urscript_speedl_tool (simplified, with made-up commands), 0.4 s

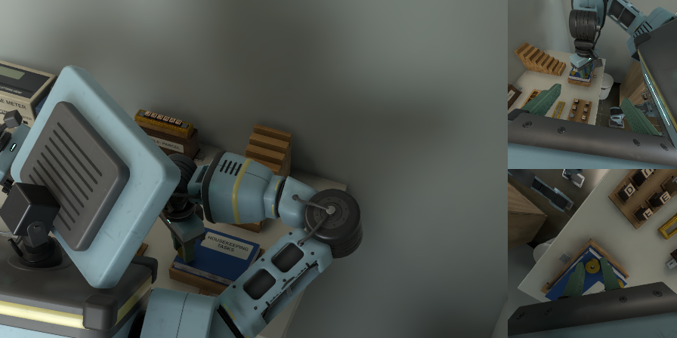R -140 1221 970, 1 100 -1, -56 1 83, 29. L -361 1040 988, 82 54 -18, -31 14 -94, 110. Base. Camera 1295, 0 71 70, 100 0 0

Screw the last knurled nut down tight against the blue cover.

right: speedl(in_tool([0.000, 0.001, 0.003, 0.00, 0.00, 1.89]), a=5)
right: rq_move(224)
left: speedl(in_tool([0.000, 0.000, 0.000, 0.00, 0.00, 0.00]), a=5)
left: rq_move(0)
set_base([0.000, 0.000, 0.000])
